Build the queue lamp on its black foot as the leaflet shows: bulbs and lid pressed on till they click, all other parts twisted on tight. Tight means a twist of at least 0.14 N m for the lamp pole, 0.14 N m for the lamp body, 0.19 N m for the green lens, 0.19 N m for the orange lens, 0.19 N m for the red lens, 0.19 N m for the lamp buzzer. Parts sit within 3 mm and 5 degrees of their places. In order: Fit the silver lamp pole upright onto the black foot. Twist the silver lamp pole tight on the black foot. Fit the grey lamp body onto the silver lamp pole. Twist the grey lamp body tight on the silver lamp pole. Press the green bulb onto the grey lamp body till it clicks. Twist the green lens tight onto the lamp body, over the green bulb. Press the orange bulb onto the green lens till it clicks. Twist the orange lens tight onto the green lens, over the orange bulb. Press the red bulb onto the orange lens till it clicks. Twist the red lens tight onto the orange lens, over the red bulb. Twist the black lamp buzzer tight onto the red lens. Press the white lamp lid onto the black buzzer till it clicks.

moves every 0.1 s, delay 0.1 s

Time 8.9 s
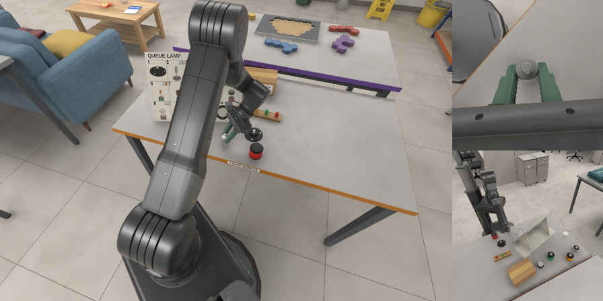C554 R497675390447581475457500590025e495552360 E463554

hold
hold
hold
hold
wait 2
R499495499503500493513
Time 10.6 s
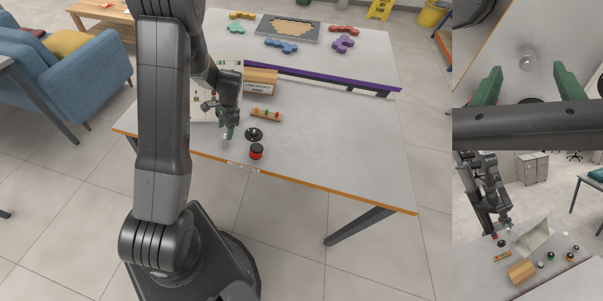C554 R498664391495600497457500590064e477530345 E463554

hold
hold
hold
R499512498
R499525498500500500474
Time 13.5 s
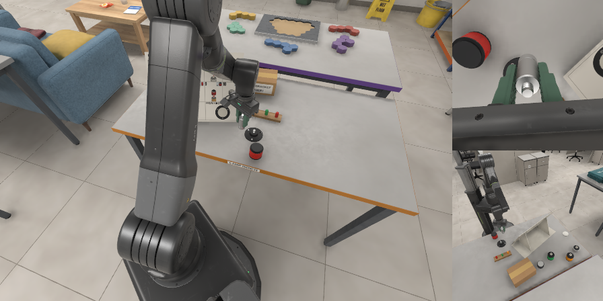C554 R517657399499600500432500573025e483531344 E463554

R533501512500489500500
R521508507500489500500
R510511503501489500500
R503508500501493499500
hold
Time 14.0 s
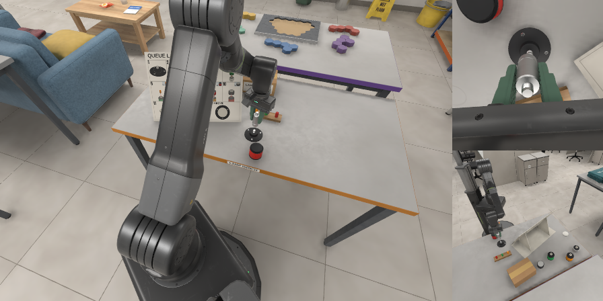C554 R530660403500600500418500558025e491537348 E463554

hold
hold
R499509503
R500519506
R500523505
R500520501
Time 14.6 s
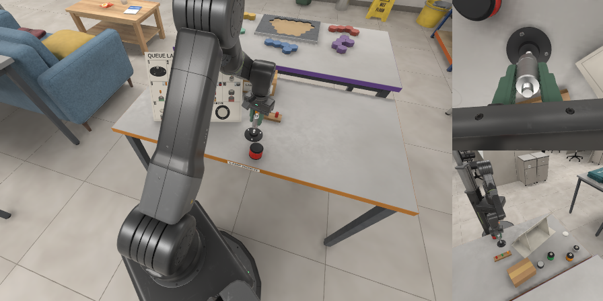C554 R530665405500600500418500557025e492540351 E463554

R499512499
hold
hold
hold
R500502499
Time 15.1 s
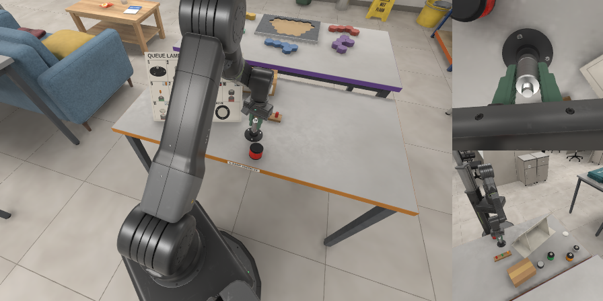C554 R530671405500600500418500557025e493543354 E463554

R500504499
R500506499
R500505499
R500503499
hold
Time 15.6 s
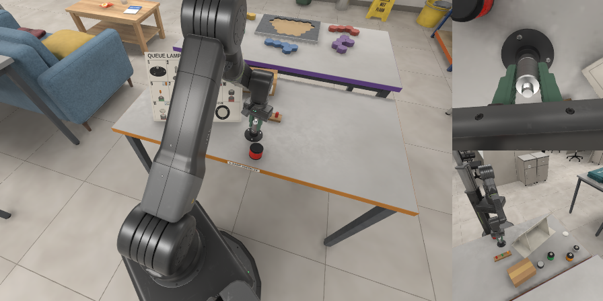C554 R530673405500600500418500557025e493545355 E463554

hold
R499502499500523500500
R499502499500546500500
R499502499500555500500
R499502499500556500500
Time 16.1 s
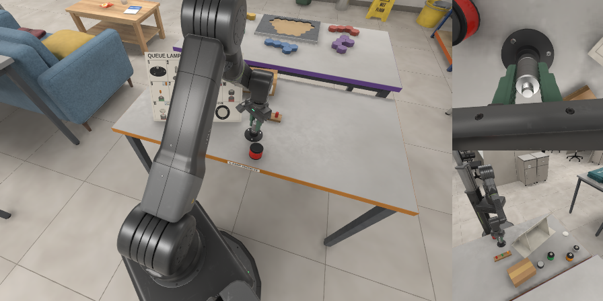C554 R530673405500600500449500586025e493545355 E463554

R500502499500557500500
R500502499500557500500
R500502499500556500500
R499502499500556500500
R499502499500557500500
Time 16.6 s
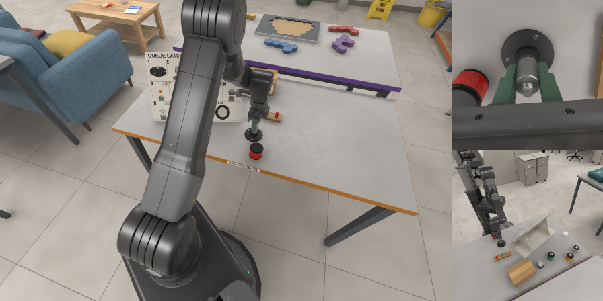C554 R530673405500600500548500588025e494545356 E463554

R499502499500557500500
R499502498500557500500
R500502498500556500500
R500502498500556500500
R499502499500557500500
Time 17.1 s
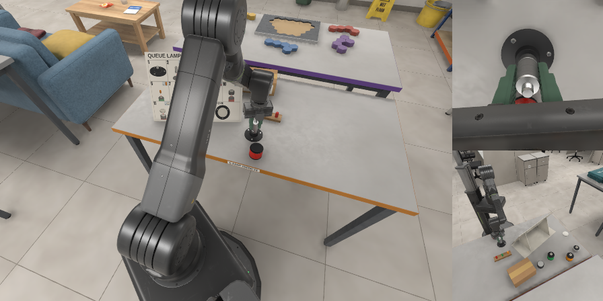C554 R530673405500600500600500503025e494545355 E463554

R499502499500557500500
R499502499500556500500
R499502498500556500500
R499502498500557500500
R499502498500557500500
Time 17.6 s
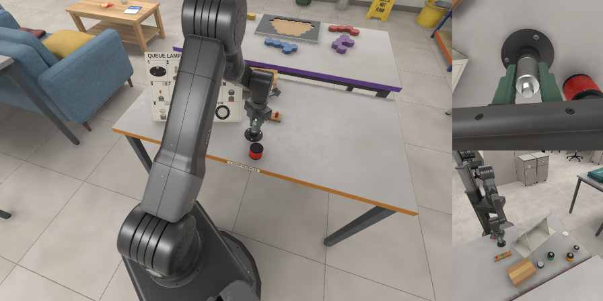C554 R530673405500600500553500415025e494545356 E463554

R499502499500557500500
R499502499500557500500
R499502499500556500500
R499502499500556500500
R499502499500557500500
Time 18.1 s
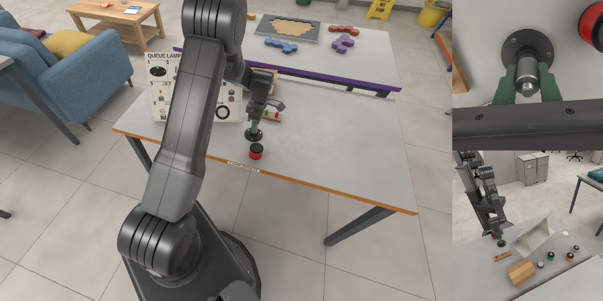C554 R530673405500600500453500412025e494545356 E463554

R499502499500557500500
R499502499500556500500
R499502499500556500500
R499502499500553500500
R499501499500534500500
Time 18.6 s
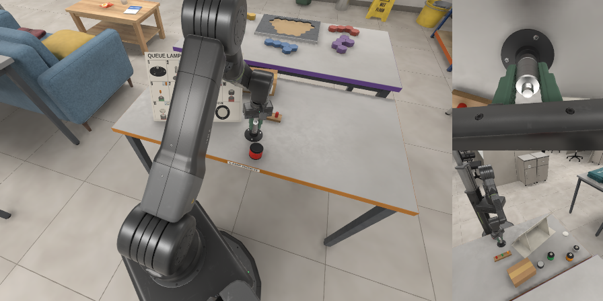C554 R530673405500600500400500495025e494545356 E463554

hold
hold
hold
R499502499500500500510
hold
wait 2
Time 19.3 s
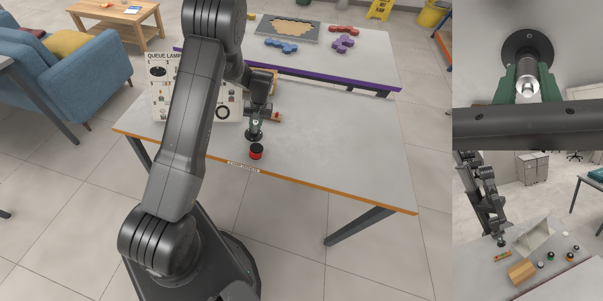C554 R530673405500600500401500515030e494545356 E463554

R500500499
hold
R500499499500489500500
R499499499500467500500
R499499499500452500500
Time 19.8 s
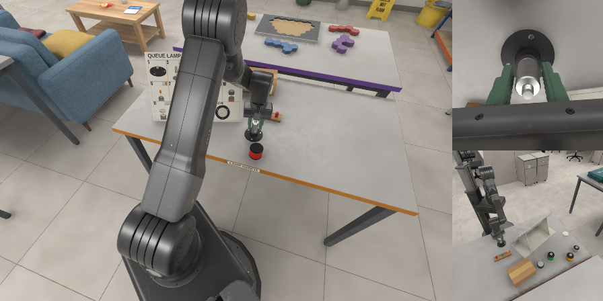C554 R530674405500600500400500502035e494545356 E463554

R500499499500447500500
R500499499500446500500
R500499499500446500500
R499498499500446500500
R499499499500446500500
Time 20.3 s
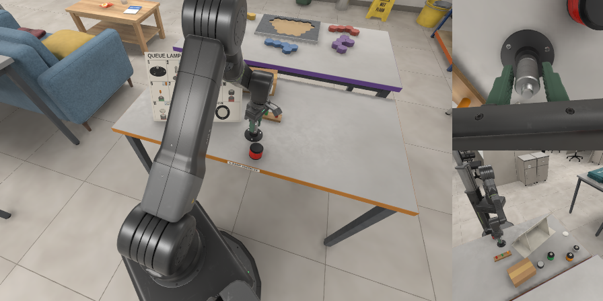C554 R530673405500600500443500418035e494545356 E463554

R500499499500446500500
R500499499500446500500
R500499499500446500500
R499499499500446500500
R499499499500446500500
